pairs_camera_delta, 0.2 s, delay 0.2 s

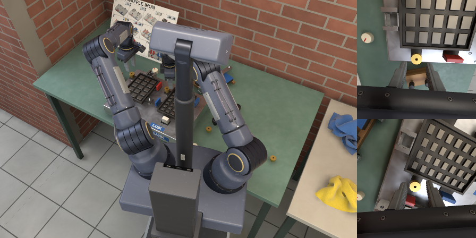R -37 -172 1549, 1 61 79, -2 79 -61, 36. L -240 -263 1614, 2 61 79, -54 67 -51, 36. Base. Camera 2096, -1 -61 -79

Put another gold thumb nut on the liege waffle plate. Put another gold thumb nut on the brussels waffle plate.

R: position x=+82 y=+0 z=-34 rotation rx=-0.4 ry=-21.9 rz=-28.9 | L: position x=+0 y=-32 z=-40 rotation rx=-0.1 ry=+0.0 rz=+0.0 | base forward=+0 left=+0 turn_left=+0.0
